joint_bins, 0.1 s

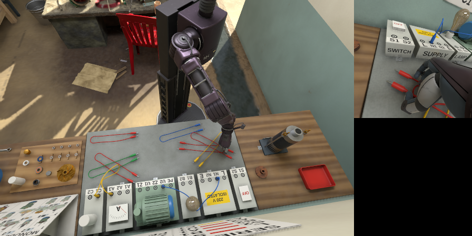R joints 78 16 -143 89 -141 69 6, 500 -153 35, 35 13 -93, 36 -93 0, 20, tips 14 17 90, 14 63 91, 6 37 62, -8 34 56, -18 33 50. Torso joints 789. Base. Camera 488 -614 1026, -31 34 -89, 69 72 3

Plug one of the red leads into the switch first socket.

122 127 134 119 127 127 121 41 128 128 128 128 128 128 128 128 128 128 128 128 128 128 128 128 128 128 128
